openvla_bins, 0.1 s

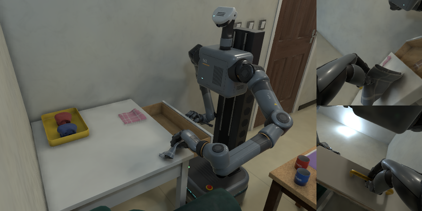R 199 112 1502, -67 49 -56, -16 -83 -53, 0, tips 17 45 121, 24 54 124, 6 47 123, -13 48 120. L 85 169 1010, -58 42 70, 37 90 -24, 0, tips 17 -38 125, 24 -54 126, 6 -53 127, -13 -48 121. Base. Camera 1477, 0 -89 -46

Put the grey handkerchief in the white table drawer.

128 128 128 128 128 128 0 128 128 128 128 128 128 128 128 128 128 128 128 127 117 130 120 130 123 0 128 128 128 128 128 128 128 128 128 128 128 128 128 128 128
